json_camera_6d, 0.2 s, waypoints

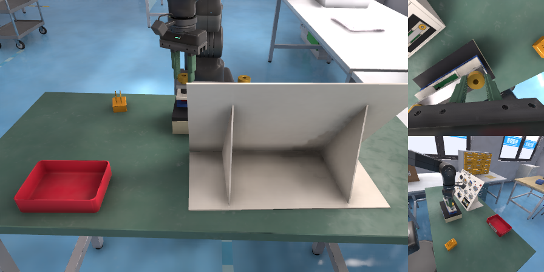R -53 -160 802, -1 81 58, -88 -28 37, 32. Base. Camera 485, 1 -81 -58
{"arm": {"position": [-0.053, -0.160, 0.802], "rotation": [-0.468, 0.511, -0.721, -0.884, -0.281, 0.374], "gripper": 0.032}, "base": [0.000, 0.000, 0.000]}

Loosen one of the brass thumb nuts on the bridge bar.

{"arm": {"position": [-0.053, -0.161, 0.801], "rotation": [-0.286, 0.557, -0.780, -0.958, -0.177, 0.226], "gripper": 0.047}, "base": [0.000, 0.000, 0.000]}
